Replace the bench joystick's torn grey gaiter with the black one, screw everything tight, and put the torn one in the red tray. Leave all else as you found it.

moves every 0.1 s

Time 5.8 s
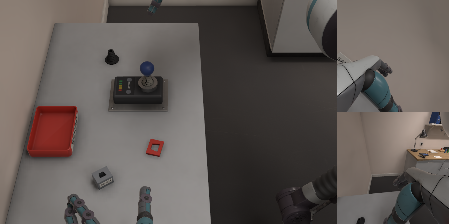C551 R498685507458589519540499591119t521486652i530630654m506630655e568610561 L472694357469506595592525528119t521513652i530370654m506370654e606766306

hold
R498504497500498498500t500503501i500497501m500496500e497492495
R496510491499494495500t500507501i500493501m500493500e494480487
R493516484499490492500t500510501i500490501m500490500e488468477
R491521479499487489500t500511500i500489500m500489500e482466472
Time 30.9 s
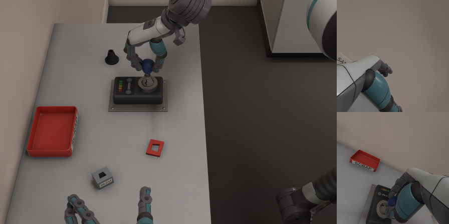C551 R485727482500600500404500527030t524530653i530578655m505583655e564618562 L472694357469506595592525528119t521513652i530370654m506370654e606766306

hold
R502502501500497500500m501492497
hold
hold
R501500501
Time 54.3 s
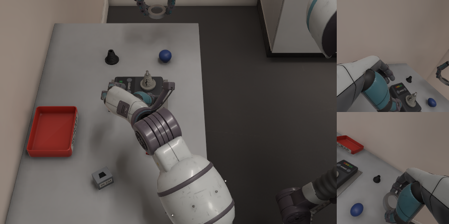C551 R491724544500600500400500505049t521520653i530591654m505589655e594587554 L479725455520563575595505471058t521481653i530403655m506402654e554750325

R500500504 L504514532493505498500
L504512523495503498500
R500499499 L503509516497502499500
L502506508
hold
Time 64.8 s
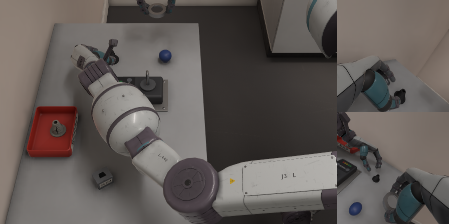C551 R491724544500600500400500505049t522520653i530591654m506589654e594587554 L450746513534564568589500455043t521473653i530410655m506409654e515703366

L510515524t500497500i500505500m500505500e504505521
L508513520t500499500i500502500m500501500e505505518
L506511514t500495499i500503499m500501500e504504514
L505508509t500501500i500501500
L502505504t500498500i500503500m500502500
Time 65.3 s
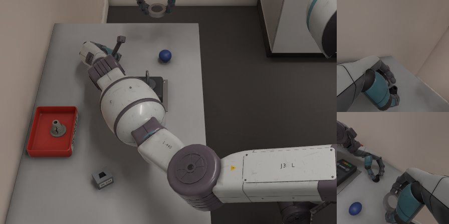C551 R491724544500600500400500505049t520521653i530591654m506590654e594587554 L454753522534564568589500455034t521468653i530415654m506413654e517705374

Rt502517497 Lt500501500i500500501m500501500
Lt500498500i500501500
Lt500501500i500499500m500501500
Lt500499500i500503500
Lt500496500i500505500m500505500
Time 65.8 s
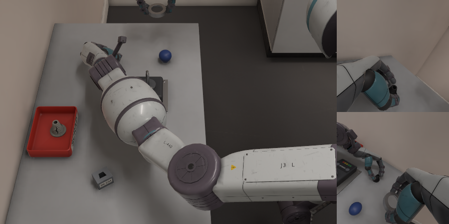C551 R491724544500600500400500505049t521521653i530591654m506590654e594587554 L454753522534565568589500455033t521469653i530416655m506414654e517705375

Li500506500
Lt500496500i500506500m500505500
Lt500497500i500506500m500505500
Rt503518498 Lt500497500i500506500m500505500
Lt500496500i500506500m500502500
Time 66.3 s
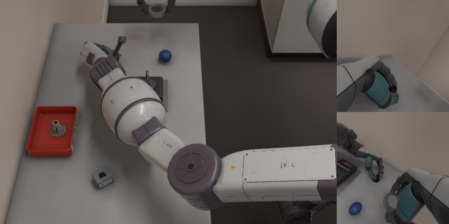C551 R491724544500600500400500505049t521521653i530591654m506589654e594587554 L454753522534565568589500455020t522464653i530425655m506421655e517705375

Lt499500500i500502500
Lt500497499i500503499m500501499
Lt500493498i499504498m500502499
L500499501t501490498i499506498m500503499
L500493501
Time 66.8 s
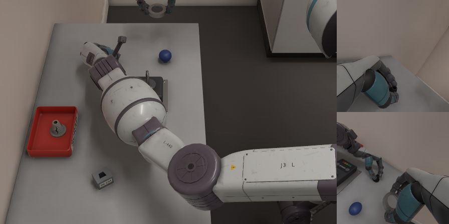C551 R491724544500600500400500505049t522521653i530591654m506589654e594587554 L454753522534565568589500455016t521462653i530428655m506423654e517705375

L500486500t501492498i500506498m500503499
L500476499500499500500t501493498i500507498m500504499
L500468499t501493498e491478490
L502457498500498500500
L504450494500498500500
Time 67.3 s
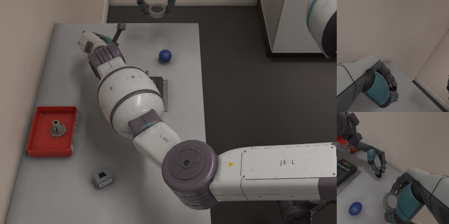C551 R491724544500600500400500505049t522521653i530591654m506589654e594587554 L455739522533564569590500457012t521460652i530429654m506425654e513696371

L511451486500498500500
L518457478500498500500e491477462
L525471468500498500500e495487453
L531486461500498499500e500499449
L534497458e505509448
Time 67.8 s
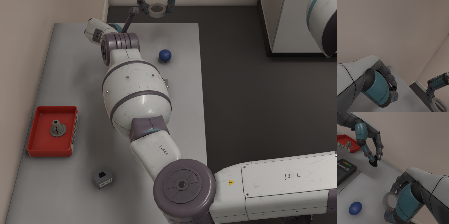C551 R492724544500600500400500505049t522521653i530591654m506589654e594587554 L465721509529565570592501462012t521459652i530429654m506425654e510688350

L535502458500499499500e509514449
L534505460500499499500e511515453
L532505462500499499500e512514457
L527504467e512511463
L523503473500500499500e511508470
